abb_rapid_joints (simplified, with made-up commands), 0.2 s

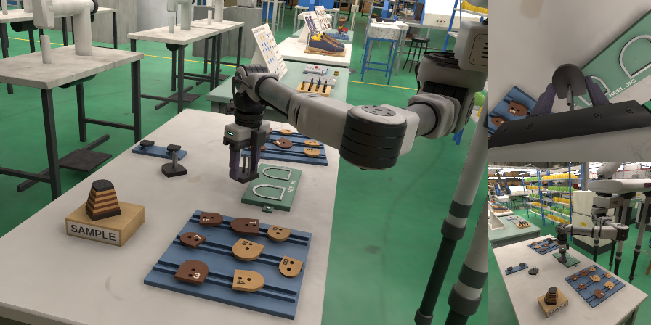R joints -75 91 88 120 88 91 -21, 648 114 66, 0 0 -100, -40 -92 0, 57. Torso joints 613. Base. Camera 345 1025 494, 29 -87 -39, -93 -35 8
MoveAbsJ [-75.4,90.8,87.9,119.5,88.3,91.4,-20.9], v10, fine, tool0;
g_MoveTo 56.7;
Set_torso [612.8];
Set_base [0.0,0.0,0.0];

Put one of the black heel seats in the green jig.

MoveAbsJ [-79.8,90.3,87.2,128.4,87.7,91.6,-44.4], v300, fine, tool0;
g_MoveTo 48.0;
Set_base [-0.2,0.1,0.0];
